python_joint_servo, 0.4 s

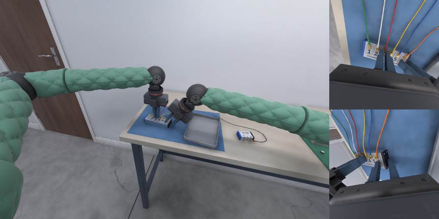R joints 83 28 -83 114 85 -62 92, 664 140 25, 7 55 -83, -10 -82 -56, 23. L joints 98 52 -94 116 95 -90 62, 689 213 37, 0 0 -100, -3 -100 0, 5. Torso joints 453. Camera 143 24 432, 82 22 -53, 26 -97 0
right.servo_j([1.456, 0.496, -1.440, 1.984, 1.478, -1.087, 1.610])
right.gripper.move(0.023)
left.servo_j([1.710, 0.903, -1.645, 2.023, 1.657, -1.566, 1.088])
left.gripper.move(0.005)
torso.move(0.453)

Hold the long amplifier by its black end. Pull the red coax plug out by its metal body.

right.servo_j([1.453, 0.477, -1.470, 1.968, 1.469, -1.111, 1.614])
right.gripper.move(0.013)
left.servo_j([1.725, 0.903, -1.629, 2.019, 1.674, -1.584, 1.086])
left.gripper.move(0.000)
torso.move(0.451)
